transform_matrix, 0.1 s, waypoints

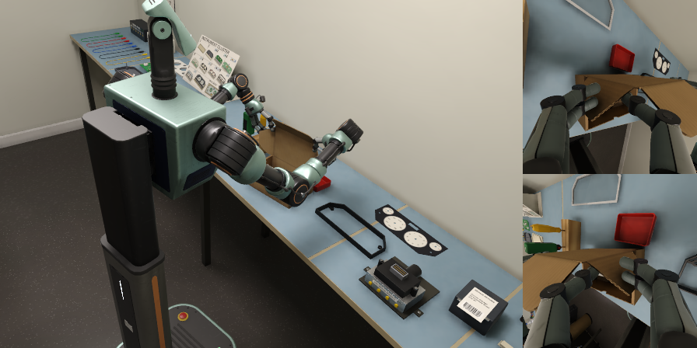R 662 -145 1030, 23 59 -78, 2 -80 -60, 29, tips 0 -23 145, 12 22 146, -12 25 147. L 664 123 1029, 21 -59 -78, -3 -80 60, 30, tips 0 24 145, 12 -21 146, -12 -25 146. Base. Camera -577 -867 1924, 63 51 -58, 66 -75 6
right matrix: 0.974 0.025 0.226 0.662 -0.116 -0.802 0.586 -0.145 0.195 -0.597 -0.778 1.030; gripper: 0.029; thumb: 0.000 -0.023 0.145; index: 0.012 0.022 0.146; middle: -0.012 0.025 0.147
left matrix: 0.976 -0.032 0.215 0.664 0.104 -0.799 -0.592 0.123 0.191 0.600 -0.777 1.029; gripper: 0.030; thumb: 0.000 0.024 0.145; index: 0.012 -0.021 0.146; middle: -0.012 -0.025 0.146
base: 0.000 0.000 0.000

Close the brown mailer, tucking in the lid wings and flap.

right matrix: 0.954 -0.110 0.278 0.656 -0.269 -0.726 0.633 -0.139 0.132 -0.679 -0.723 1.028; gripper: 0.012; thumb: 0.000 -0.017 0.144; index: 0.012 0.018 0.145; middle: -0.012 0.019 0.145
left matrix: 0.958 0.101 0.270 0.658 0.256 -0.727 -0.637 0.116 0.132 0.679 -0.722 1.027; gripper: 0.012; thumb: 0.000 0.017 0.143; index: 0.012 -0.017 0.145; middle: -0.012 -0.017 0.145
